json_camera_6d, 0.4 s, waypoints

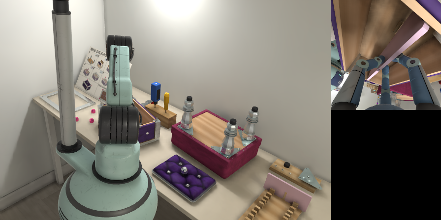R -216 3 1507, 12 97 23, 83 -23 51, 16, tips 0 -11 148, 17 8 147, -16 8 147. Base. Camera 903, 6 -86 -51
{"arm": {"position": [-0.216, 0.003, 1.507], "rotation": [-0.544, -0.127, 0.829, 0.830, -0.226, 0.510], "gripper": 0.016, "thumb": [0.000, -0.011, 0.148], "index": [0.017, 0.008, 0.147], "middle": [-0.016, 0.008, 0.147]}, "base": [0.000, 0.000, 0.000]}

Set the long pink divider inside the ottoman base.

{"arm": {"position": [-0.217, 0.018, 1.516], "rotation": [-0.545, -0.128, 0.829, 0.829, -0.227, 0.511], "gripper": 0.001, "thumb": [0.000, 0.003, 0.141], "index": [0.015, 0.001, 0.145], "middle": [-0.014, 0.000, 0.144]}, "base": [0.000, 0.000, 0.000]}
